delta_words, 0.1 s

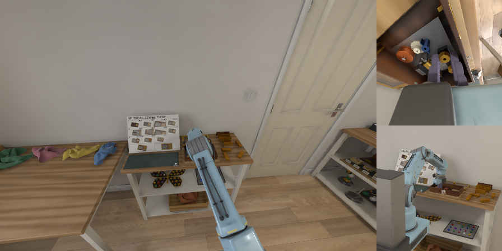R 51 696 715, -1 100 1, -20 0 -98, 19. Base. Camera 1536, 0 52 85, 100 0 0

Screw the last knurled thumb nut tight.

R right 3 down 2 near 3 tipnear 1 cw 30 close 19 B500500500
